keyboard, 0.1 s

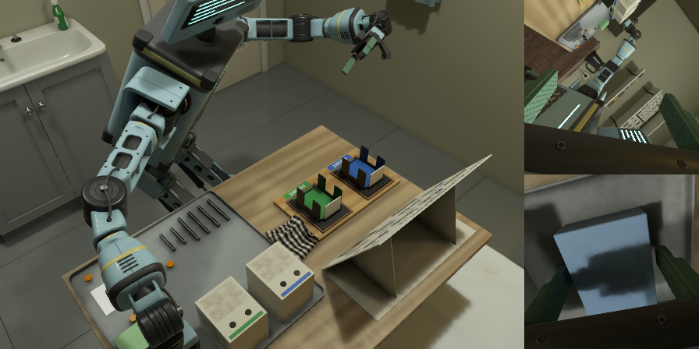R -225 997 423, 0 100 0, -75 0 -66, 90. L 274 775 1324, -53 20 -83, 38 -81 -44, 110. Base. Camera 1029, -3 69 72, 100 4 0

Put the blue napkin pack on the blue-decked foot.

-
